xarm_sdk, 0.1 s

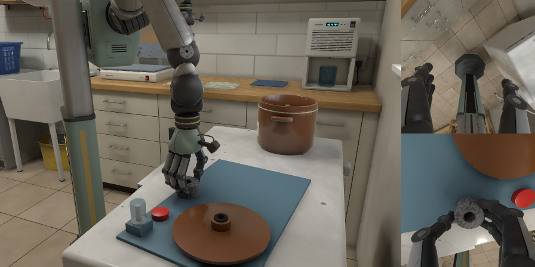R 67 -711 894, 0 0 -100, -91 -42 0, 51, tips 0 -32 144, 23 27 146, 0 36 147, -23 28 146. L 407 59 1178, 0 0 -100, 0 -100 0, 126, tips 0 76 145, 23 -74 147, 0 -74 147, -23 -74 147. Base. Camera -224 -1373 1269, 42 85 -32, 90 -44 0
right.set_servo_cartesian([67.0, -710.6, 894.5, 180.0, 0.0, -65.4])
right.set_gripper_position(340)
right.move_thumb(0.0, -32.3, 144.4)
right.move_index(23.0, 26.8, 145.7)
right.move_middle(0.0, 35.9, 146.7)
right.move_ring(-23.0, 28.4, 145.8)
left.set_servo_cartesian([406.7, 58.7, 1178.4, -179.9, 0.1, 0.0])
left.set_gripper_position(850)
left.move_thumb(0.0, 75.7, 144.9)
left.move_index(23.0, -74.0, 146.6)
left.move_middle(0.0, -74.0, 146.6)
left.move_ring(-23.0, -74.0, 146.6)
base.move(0.0, 0.0, 0.0)

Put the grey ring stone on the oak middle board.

right.set_servo_cartesian([70.1, -709.5, 909.3, 180.0, 0.0, -65.4])
right.set_gripper_position(239)
right.move_thumb(0.0, -11.7, 139.1)
right.move_index(23.0, 20.4, 143.9)
right.move_middle(0.0, 16.5, 142.7)
right.move_ring(-23.0, 19.8, 144.0)
left.set_servo_cartesian([406.6, 58.6, 1178.5, -180.0, 0.1, 0.1])
base.move(0.1, 0.0, 0.0)
